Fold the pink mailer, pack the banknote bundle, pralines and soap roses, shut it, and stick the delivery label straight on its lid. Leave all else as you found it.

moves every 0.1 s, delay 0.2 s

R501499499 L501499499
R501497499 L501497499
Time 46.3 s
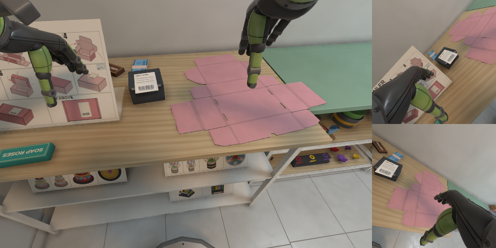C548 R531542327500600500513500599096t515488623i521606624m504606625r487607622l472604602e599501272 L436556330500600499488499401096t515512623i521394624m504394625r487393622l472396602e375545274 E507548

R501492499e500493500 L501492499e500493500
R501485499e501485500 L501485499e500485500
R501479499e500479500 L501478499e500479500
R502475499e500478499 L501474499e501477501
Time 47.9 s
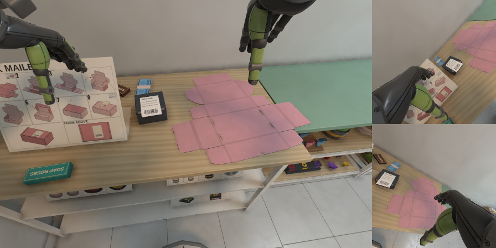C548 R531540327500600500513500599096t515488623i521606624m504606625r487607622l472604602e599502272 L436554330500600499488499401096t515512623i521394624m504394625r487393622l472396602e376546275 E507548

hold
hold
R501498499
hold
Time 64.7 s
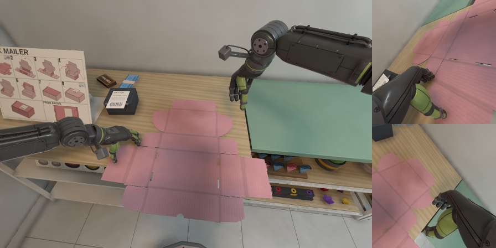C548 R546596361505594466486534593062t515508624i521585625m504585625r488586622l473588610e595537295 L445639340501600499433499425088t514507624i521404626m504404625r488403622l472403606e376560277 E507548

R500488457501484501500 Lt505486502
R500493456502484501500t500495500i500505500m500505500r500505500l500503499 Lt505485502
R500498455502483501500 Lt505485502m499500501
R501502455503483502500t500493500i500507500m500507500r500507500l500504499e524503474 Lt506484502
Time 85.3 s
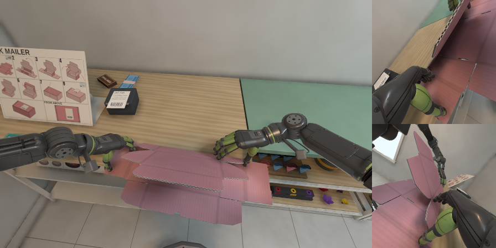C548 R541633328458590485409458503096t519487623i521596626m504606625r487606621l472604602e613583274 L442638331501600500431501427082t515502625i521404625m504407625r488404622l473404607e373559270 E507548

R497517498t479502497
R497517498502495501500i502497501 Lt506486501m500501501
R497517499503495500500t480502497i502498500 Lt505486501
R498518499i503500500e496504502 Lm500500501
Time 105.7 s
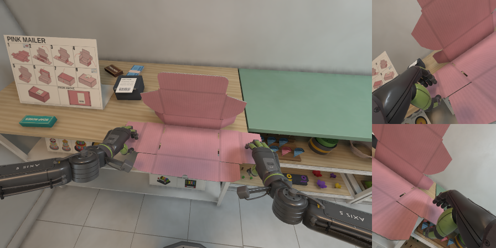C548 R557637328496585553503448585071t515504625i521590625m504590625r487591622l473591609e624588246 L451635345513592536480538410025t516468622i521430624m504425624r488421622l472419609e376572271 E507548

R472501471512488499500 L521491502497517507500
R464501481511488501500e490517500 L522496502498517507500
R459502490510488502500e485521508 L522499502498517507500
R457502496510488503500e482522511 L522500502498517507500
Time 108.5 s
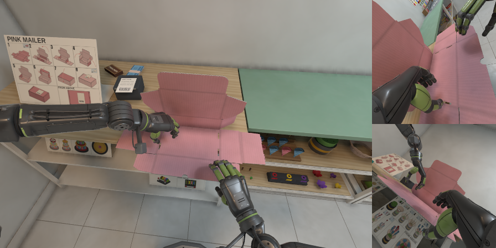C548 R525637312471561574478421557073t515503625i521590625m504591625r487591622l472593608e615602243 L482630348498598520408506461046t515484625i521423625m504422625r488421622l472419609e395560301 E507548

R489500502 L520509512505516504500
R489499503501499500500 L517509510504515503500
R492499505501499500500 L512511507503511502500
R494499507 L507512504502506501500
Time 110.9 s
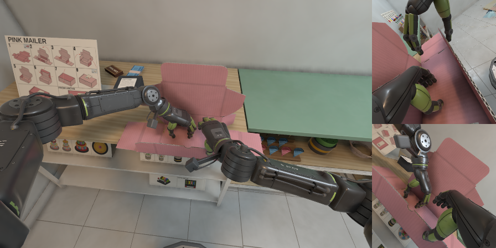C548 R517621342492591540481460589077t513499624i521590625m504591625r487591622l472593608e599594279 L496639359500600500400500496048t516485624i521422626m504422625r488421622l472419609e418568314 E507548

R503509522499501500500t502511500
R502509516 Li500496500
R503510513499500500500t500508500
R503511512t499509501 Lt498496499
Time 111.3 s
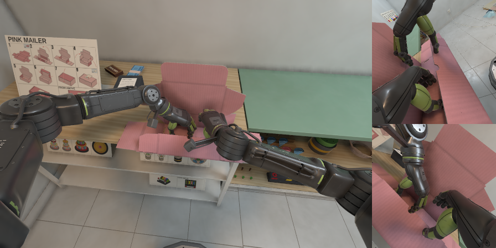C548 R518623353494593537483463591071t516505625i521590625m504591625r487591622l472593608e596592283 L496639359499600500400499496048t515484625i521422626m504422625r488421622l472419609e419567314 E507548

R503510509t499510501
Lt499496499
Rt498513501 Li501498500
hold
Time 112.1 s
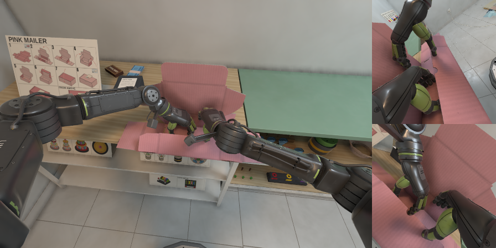C548 R518625357493594534484465592075t516500624i521590625m504591625r487591622l472593608e595592285 L496639359500600501400500495048t514484624i520420625m504422625r488421622l472419609e419568315 E507548

R504517507t497516500
R504517507 Li501501500
R505519507
R505519507t499516501 Li500502500
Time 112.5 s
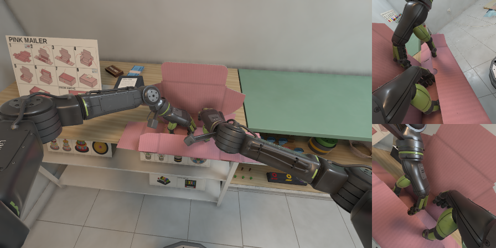C548 R518626357493594534484466592075t515501624i521590625m504591625r487591622l472593608e595592285 L496639360499600501400499495048t514484624i521420625m504422625r488421622l472419609e419568315 E507548

R506520508
R506520508t499516501 Lt501496501
Rt500517501 Li501503500
R506521508 Lt502496501
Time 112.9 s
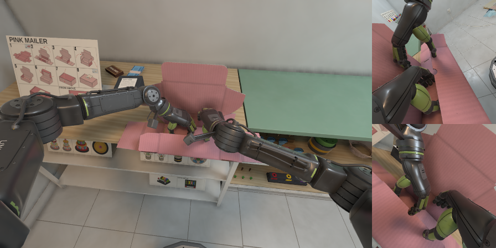C548 R518626358493594533483466593075t514501624i521590625m504591625r487591622l472593608e594592286 L496639360499600501400499496048t514484624i521420625m504422625r488421622l472419609e419568316 E507548

Rt500517501 Li500502500
Rt500518501 Lt503496500
hold
Rt501519501
Lt504496500i499501500
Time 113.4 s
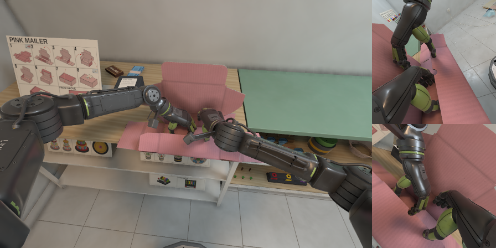C548 R518626358494594532483467593074t514501624i521590625m504591625r487591622l472593608e594592286 L496639360499600501400499496047t513484625i522423625m504422625r488421622l472419609e419568316 E507548

hold
Rt501519500
Lt505495500
R506520507t502520500
hold
R506520508 Lt505495500i499500501
R506521508
Rt502520500 Lt506495500
hold
R506520508t502520500
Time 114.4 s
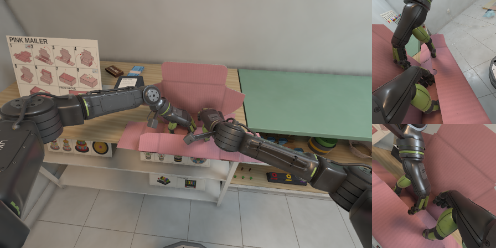C548 R518626358494594532483467593074t515502624i521590625m504591625r487591622l472593608e594592286 L496639360500600501400500496047t514484625i521423626m504422625r488421622l472419609e419568316 E507548

Li499499500
Rt502520500
R505520508t502521500
Lt507495499i499499499
hold
hold
Lt507495500
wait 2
Rt502522500 Lt507495501i500499501
hold
Lm499500501
R505521508 Lt507495500
Li500499500
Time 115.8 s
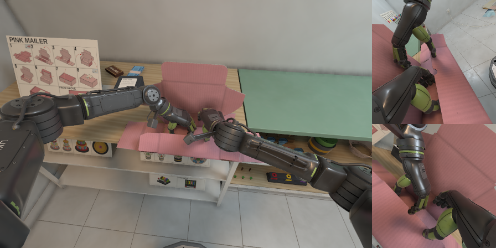C548 R518626358494594532483467593073t515502624i521590625m504591625r487591622l472593608e594592286 L496639360499600501400499496047t515484624i521422625m504422625r488421622l472419609e419568316 E507548

hold
R505520508 Lt508495500i501499500m501500500
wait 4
Lt507495500
Lm499500499
hold
Lt506495500i499499500m499500500
R506521508t503521500
Lt506496500
R505520508t503521501
hold
Rt502520501
R505521508 Lm501500500
hold
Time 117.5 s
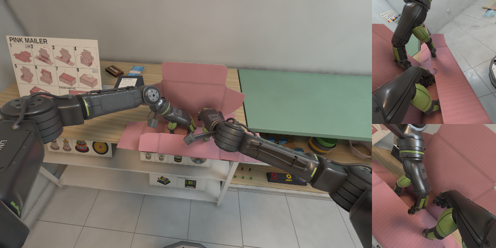C548 R518626358494594532483467593073t515502625i521590625m504591625r487591622l472593608e594592286 L495639360499600501400499496047t515484624i521422625m504422625r488421622l472419609e419568316 E507548

hold
hold
R505520508t503520500 Li500500501
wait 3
R505521507 Li500499500
Li500498500
hold
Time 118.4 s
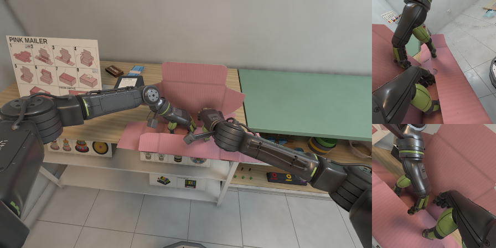C548 R518626358494594532483467593074t515502625i521590625m504591625r487591622l472593608e594592286 L496639360500600501400500496047t516484624i521423626m504422625r488421622l472419609e419568316 E507548

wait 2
R505520508
Lt505497500
hold
Li500498500
R505521508t502520500
hold
Lt505497501i500498500
R505520507
hold
R505521508 Lt504497500
hold
Lt504498500
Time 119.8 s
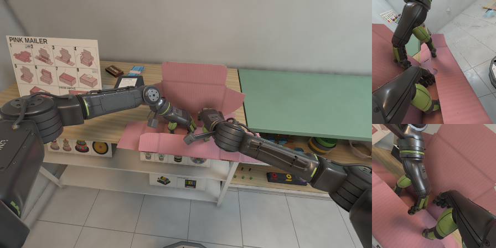C548 R518626358494595532483467593073t515502625i521590625m504591625r487591622l472593608e594592286 L496639360499600501400499496047t516484625i521421625m504422625r488421622l472419609e419568316 E507548

R505520508 Li501500500
Li501500500
Li500501500
hold
R505521508
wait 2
Lt504498500
R505520507
hold
R505521508
hold
Li500501500
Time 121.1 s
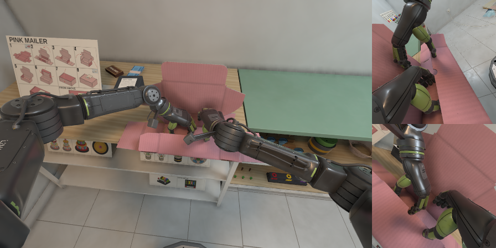C548 R518626358494594532483467593074t515502624i521590625m504591625r487591622l472593608e594592286 L496639360499600501400499496048t515484624i521422625m504422625r488421622l472419609e419568316 E507548

R505520508
Lt503497500
hold
R505521508
Lm499500500
Rt502520500 Li500502501
hold
Lt504496501
Li501501500
hold
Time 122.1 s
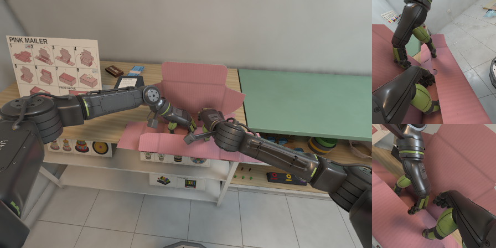C548 R518626358494595532483467593074t515502624i521590625m504591625r487591622l472593608e594592286 L496639360500600501400500496048t515485624i521423626m504422625r488421622l472419609e419568316 E507548

R505519507
R506513502
R506504497504501500500t501513501i500506500m500506500r500506500l500504498
R505495492501499502500t500499502i500513500m500516500r500516500l500510495 Lt503496500
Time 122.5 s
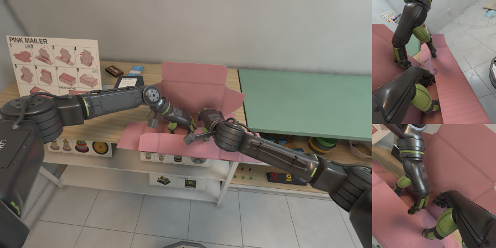C548 R518626357494595532483468593072t516503625i521590625m504591625r487591622l472593608e594592286 L496639360499600501400499496047t515484625i522423626m504422625r488421622l472419609e419568316 E507548

R506486487497496504500t499493501l499511495 Li499500500
R516482483493494506500t498487499i500508499
R526483482491493507500t498488498i500503499e536477484 Lt501495499
R534486485490492508500t498490498 Lt500496499
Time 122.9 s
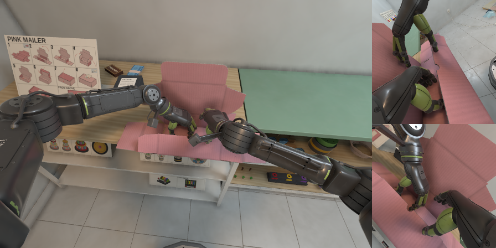C548 R520622351490596527481471594086t517504626i521603625m504605626r487606622l472603603e598591282 L496639359499600500400499496047t517485625i522423626m504422625r488421622l472419609e419567314 E507548

R538490489489493508500t498493498
R543496496490494507500l500501499 Lt500495500i499499500
R547503503492495506500t500496499 Lm501500500
R549508508494496506500 Lt499494500
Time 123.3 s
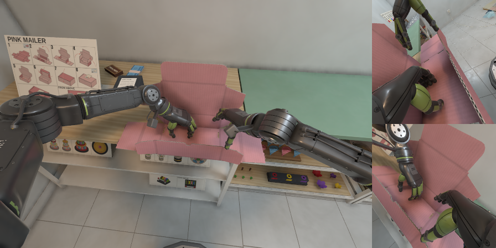C548 R535617345477597511474483595096t515492624i521604625m504606625r487607622l472603603e613581274 L496639359500600500400500496048t517485624i521423625m504423625r488421622l472419609e418567314 E507548

R548510510496496506500
R547512511496497506500t500499500
R545512511495497505500 Lm500499501
R539510510496497504500 Lt499493500i499498500
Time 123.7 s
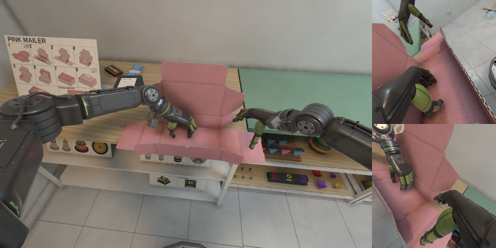C548 R555620347468595501469488594096t515488623i521604625m504606625r487607622l472601604e622574264 L496639359499600500400499496047t516485624i521423625m504423625r488421622l472419609e418567314 E507548

R529507507498498503500
R515504503499499502500
R504501501
Li500498501
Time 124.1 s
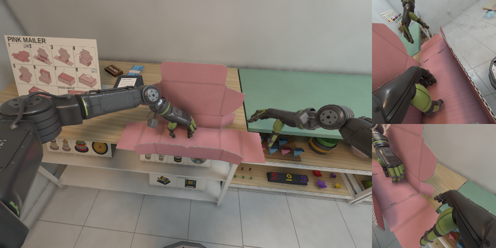C548 R570624351462593496467491594096t515488623i521604625m504606625r487607622l472601604e624575261 L495639359499600500400499496048t516485624i520423625m504423625r488421622l472419609e418567314 E507548

R499500500 Lt498492500i501498501
R499501502 Lm499498501
R496504511499499500500
R493508522499498500500e486505522
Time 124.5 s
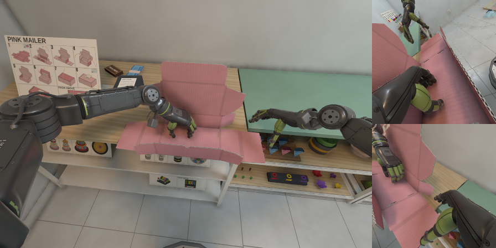C548 R571624351462592495467491594096t515488623i521604625m504606625r487607622l472601604e624575261 L495639359499600500400499496047t516485625i520422626m505423625r488421622l472419609e418567314 E507548

R493514530499498499500
R494518533499499499500
R488517527498500503500 Lt497493500i501499500
R480512519497500506500
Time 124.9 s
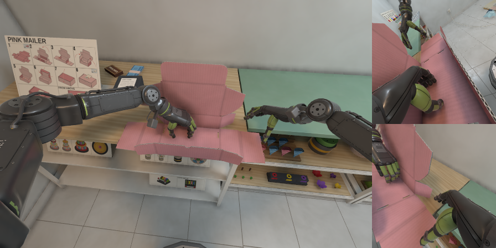C548 R569629361463592493464493593096t515488623i521604625m504606625r487607622l472601604e618577269 L495639359499600500400499496047t516484625i520422626m504422625r488421622l472419609e418567314 E507548

R474508508496499508500
R474504498497500508500 Lt496492499i501499500
R484501485500500501500
R493499472502499494500i502502500
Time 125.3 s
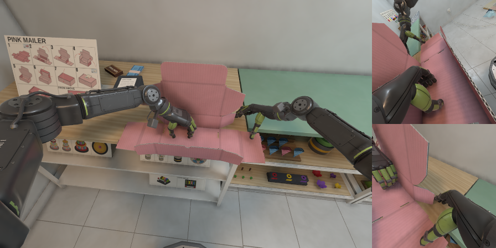C548 R559634367454588488464494593096t515488623i520604625m504606625r487607622l472601604e608583278 L495639359499600500400499496047t516484625i521422626m504422625r488421622l472419609e418567314 E507548

R496499465503498491500e525486478
R500497467503498490500i502501500
R494497471502496491500 Lt496492499
R486497476501493491500
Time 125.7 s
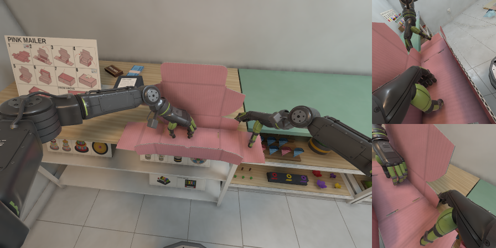C548 R557634356461592491463494593096t515488623i521606624m504607625r487607622l472601604e615581272 L495639359499600500400499495048t516484625i521422625m504422625r488421622l472419609e418567314 E507548

R477498485502492492500
R471499493502493493500 Lt495492499
R473499497502496494500
R480499497502500496500i501500500 Li500501500
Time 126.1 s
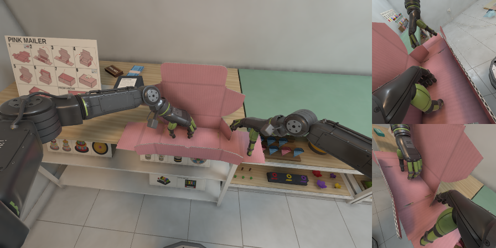C548 R550633347474596491454496589096t515488623i521606624m504607625r487607622l472601604e618577269 L495639359499600500400499495048t516484625i521422625m504422625r488421622l472419609e418567314 E507548

R497498490501508501500 Lm501499501
R513497483499514505500
R521496480499517506500 Lt495492498m501499500
R519496481499517506500i500501500
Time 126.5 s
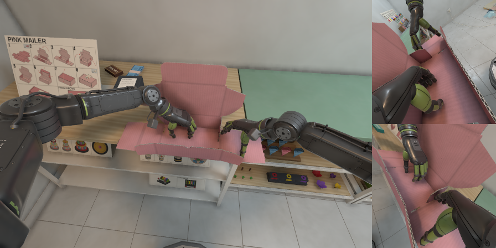C548 R546633344476597494460496592096t515488623i521605624m504607625r487607622l472601604e617578270 L496639359499600500400499495048t516484625i521422625m504422625r488421622l472419609e419567314 E507548

R512498484499518505500 Li499501500
R506500487499518505500 Lt496493499
R503500489499518504500 Lt497494500m500499501
R502501490499518504500
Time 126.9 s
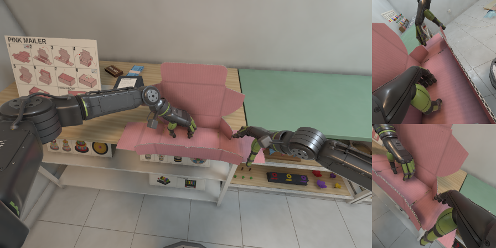C548 R552631336468595501486494599096t515488623i522605624m504607625r487607622l472601604e624578258 L496639359500600500400500495045t513482623i521422625m504422625r488421622l472419609e418568314 E507548

R499502493499518503500 Lt498495500
R496501497499519502500e494511503
R492500501500519501500e490515509 Lt499496500
R492500505500518500500
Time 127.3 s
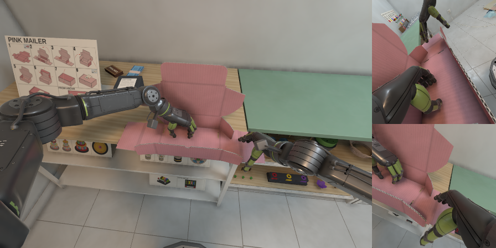C548 R552632333464593509514495599096t515488623i522605625m504607625r487607622l472601604e624582253 L496639359500600500400500496045t513482624i521423625m504422625r488421622l472419609e418568314 E507548

R496500515499514499500 Lt499496501m499499501
R501501526498511499500
R503501533498508499500 Lt500497501
R503501535498505499500
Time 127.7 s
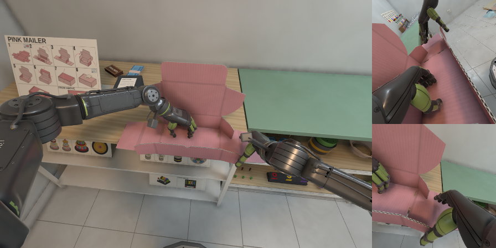C548 R551631337468593518537495593096t515488623i522605625m504607625r487607622l472601604e619588258 L496639359500600500400500496045t513482624i521423625m504422625r488421622l472419609e418567314 E507548

R499502531498499498500 Lt501498500
R493503524497493496500 Li501499500
R482503511497489493500t503503502 Lt501498500
R473503501497486491500t505507503e486496520 Lt501498500
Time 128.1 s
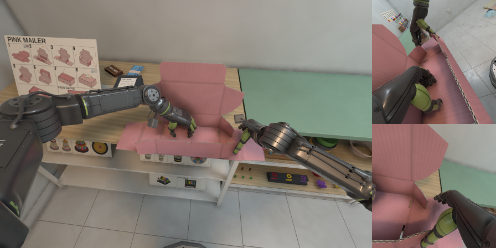C548 R551632350470594515540498592096t512483621i522605625m504607625r487607622l472601604e613590267 L496638359499600501400499496045t514483625i520423625m503423625r488421622l472419609e418567314 E507548

R467503498499488490500t508508504e483498520 Lm501497501
R466503499501491490500t509509504
R466504500501493491500t511509504 Lt501498500i501497501m501496501
R466505501502495492500t512511505i500501500 Lt501498500m500496501
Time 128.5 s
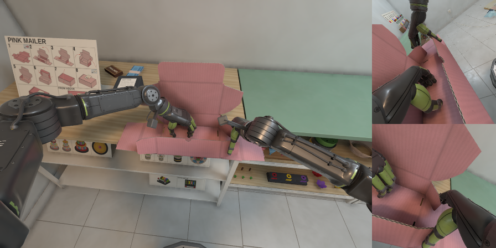C548 R542634351481598507522497597096t509483621i521605625m504607625r487607622l472601604e607589275 L495639360500600501400500496045t514483625i521424625m504424625r488421622l472419609e418568314 E507548

R466506502503498493500t514512505 Lt502498500
R466507503503499493500t516514506i501501500 Li501496501m500495501
R468506504503500493500t515516506
R473505504503501494500t512517506 Li502495501
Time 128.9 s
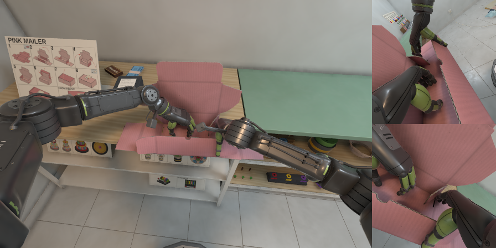C548 R530635351491599509515492599096t513482621i520605624m504607625r487607622l472601604e598591282 L495639360501600501400501495046t514484625i520425625m504423625r488421622l472419609e417568314 E507548

R483504504502501496500t511519506
R493502504t510520506e492499506 Lt503499499i502495501
Rt510521506i501502499
Rt510521506
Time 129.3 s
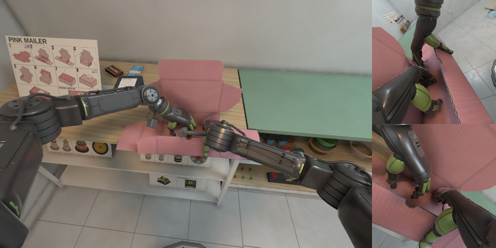C548 R522636351499599511513489599096t516482621i521605624m504607625r487607622l472601604e589593287 L496639360501600502400501495046t514483624i520423625m504422625r488421622l472419609e418568314 E507548

Rt510522506 L498515495498501502500t502500500
Rt510523506i501504499 Li502494501
Rt510524506i501506498 Lt501501501
L499515494
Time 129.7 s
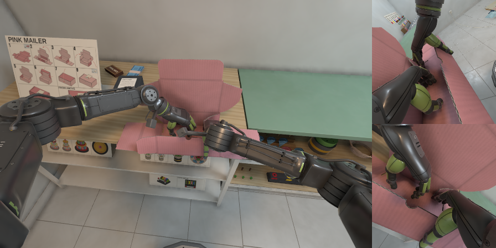C548 R522636351499599511513489599096t516485622i521602625m504607625r487607622l472602604e589592288 L495638360502600501400502495046t516483623i521423625m504421625r488421622l472419609e418568314 E507548

Rt509523505 Lt501501501i502494501m500498501
hold
R498501504t509518504 Lt503500501m500499501
hold
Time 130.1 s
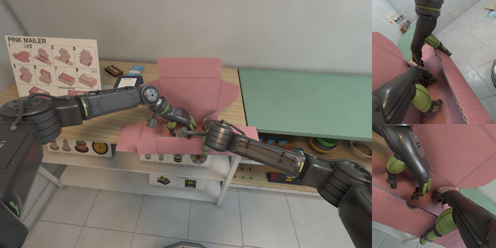C548 R522636351499599511513489599096t516490624i522607624m504607625r487607622l472602604e589592288 L495639360501600501400501495048t514484624i521422626m504421625r488421622l472419609e418568314 E507548

Ri499500500 Lt504500501m500500501
Rt509517504 Li501496501
hold
Rt509516503i500499500 Lt505500500
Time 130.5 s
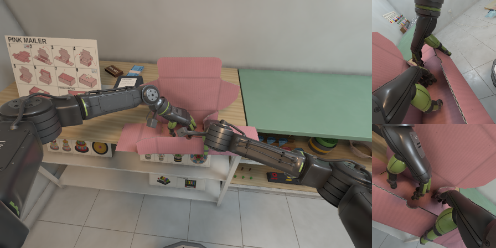C548 R522636351499599511513489599096t516490624i521607624m504607625r487607622l472602604e588592288 L496638360501600501400501495048t514484625i522421626m504421626r488421622l472419609e418568314 E507548

Li501496500
R500502504t509515503
R510501502498501501500t508515503 Lm500499500
R522501501495502502500i501501500 Lt506499501i500497500m500500499
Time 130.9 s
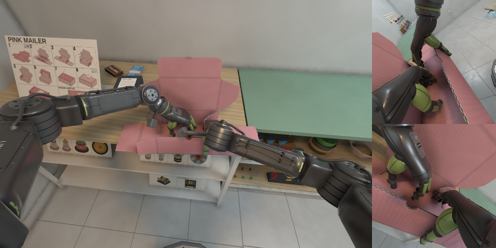C548 R522636351499599511513489599096t516489623i521605624m504607625r487607622l472602604e588592288 L496638360501600501400501496048t514485624i522422626m504422626r488421622l472419609e418568314 E507548

R530501499493502502500t504511502 Li499500500
R535499496493501502500t498507502 Lt505499501i499500500m500501500
R536494494497498502500t495505501e531489484 Lt503493499i499505499m500503500
R534488493501495502500t492501500i500491502m500494500r500494500l500494503e534486481 Lt503486498i499508499m500504500
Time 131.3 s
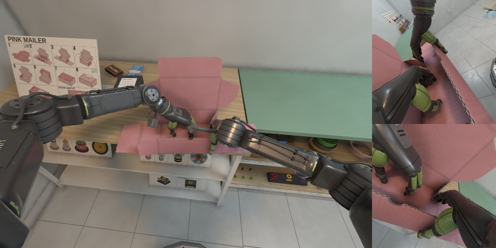C548 R531636350496600503515497599095t525497625i521607624m504607625r487607622l472602603e594591285 L496639360500600501400500496048t513483624i522419626m504422625r488421622l472419609e419568314 E507548

R523481495502490500500t493494499i499483502m500488500r500488500l500489505e528484485 Lt504483497i499509499m500505499
R511477497501487499500t495492498m500488500r500488500l500489505e519484492 Lt504486498m500503499
R503483499501491500500i500490500m500488500r500488500l500488502e510489497 Lt503491500i500505500m500501500
R501494499500496500500i500491499m500488500r500488500l500489501 Lt502501501m500498500
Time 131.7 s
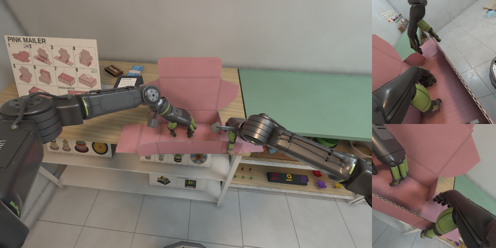C548 R542630348495600503505497600084t517497626i521594626m504598625r487598622l473593608e606586278 L496639359500600501400500496040t513479623i520422625m504426625r488421622l472419609e418568314 E507548

Rt499498500i500490500m500488500r500488500l500496500 Lt501505501i501502500
Ri500491500m500488500r500489500l500497500 Lt501506501i501501500m500498500
Rt500520502i500494500m500497500r500496500l500501500 Lt501507501
Rt500505500m500496500r500496500l500498500 Lt500507502i500500501m500499501
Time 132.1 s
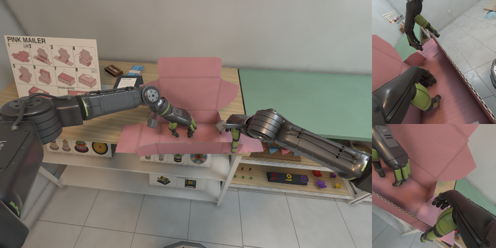C548 R543628347495600503498497600076t515492624i521582626m504584625r487584622l472583610e609583277 L496639359501600501400501496034t515473622i520424625m504425624r488421622l472419609e418568314 E507548

R499500500t500509499 Lt500508502m500499501
R498500500t500502500i500494499m500496499r500493500l500493500 Li500499501
Rt501526499i500485497m500491498r500499500l500499500
Rt500503500i500501500m500499500 Lt501508502i501498500
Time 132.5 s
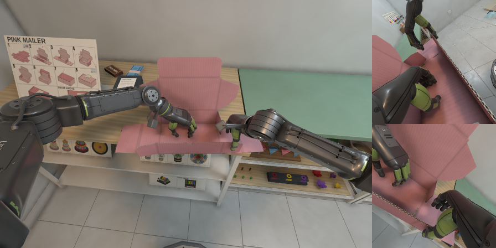C548 R543628347495600503499497600061t515503625i521577625m504578625r487578622l472581610e609583277 L496639359501600501400501496035t515474623i520425625m504424625r488421622l472419609e418568314 E507548

Rt500504499i500499500m500499500r500496500l500496500 Lm500498500
Rt500501499i500510502m500505501r500501500l500501500
R499497500500499500500
R499488501500493499500
